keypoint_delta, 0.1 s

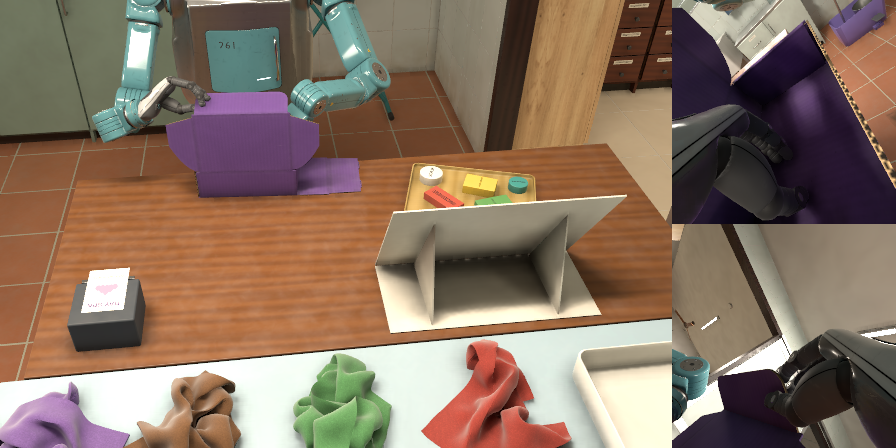R -298 791 1391, 96 19 -20, 24 -94 23, 0, tips 19 41 123, 23 57 125, 5 48 121. L -165 1009 1423, -1 100 -1, 92 1 38, 38, tips 15 -23 123, 20 -72 125, 4 -79 125. Base. Camera 1866, 0 63 77, 100 0 0

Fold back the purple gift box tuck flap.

R500508499498506498500508501t498506498i499495498m500498499 L500512501513498506493500498t500507501i500493501m500500500
